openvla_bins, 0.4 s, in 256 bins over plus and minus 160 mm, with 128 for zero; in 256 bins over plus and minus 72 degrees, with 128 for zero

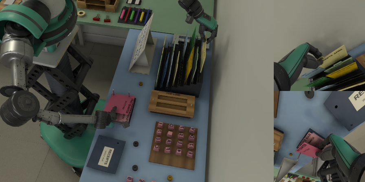R -104 91 1353, 20 -56 80, -13 80 59, 0, tips 14 37 125, 24 49 125, 7 53 126, -10 43 56, -22 42 51. L 318 -236 1313, 4 62 78, -98 -13 15, 0, tips 15 -40 124, 24 -54 125, 7 -54 126, -10 -40 60, -21 -40 54. Base. Camera 1184, 0 -61 -79

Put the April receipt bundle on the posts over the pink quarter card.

125 140 115 127 128 128 45 128 120 128 129 139 127 128 136 128 128 128 131 129 126 130 114 93 75 130 124 131 0 128 128 128 128 128 128 128 128 128 128 127 127 128 127 126 128 128 128
